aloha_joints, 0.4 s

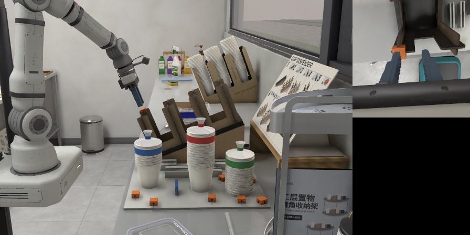R joints -48 1 125 -23 41 61, 387 275 227, 36 1 -93, 4 -100 0, 33. Torso joints 556. Camera 602 -1214 573, -5 96 -26, 100 5 -1
[-0.832, 0.025, 2.183, -0.399, 0.711, 1.063, 0.30, 0.556]

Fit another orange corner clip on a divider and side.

[-0.555, -0.068, 2.248, -0.211, 0.731, 0.649, 0.30, 0.556]
